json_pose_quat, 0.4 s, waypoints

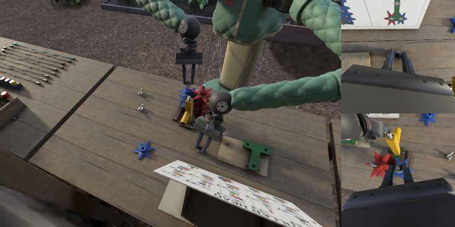R 736 163 172, 42 37 -83, 66 -75 0, 23. L 878 362 24, 56 7 -83, 12 -99 0, 22. Camera 1178 544 698, -40 -47 -79, -71 70 -6
{"right": {"position": [0.736, 0.163, 0.172], "rotation": [0.104, -0.894, -0.339, -0.274], "gripper": 0.023}, "left": {"position": [0.878, 0.362, 0.024], "rotation": [0.018, -0.954, -0.060, -0.293], "gripper": 0.022}}

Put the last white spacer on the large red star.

{"right": {"position": [0.736, 0.164, 0.147], "rotation": [0.104, -0.894, -0.340, -0.274], "gripper": 0.047}, "left": {"position": [0.877, 0.362, 0.036], "gripper": 0.000}}
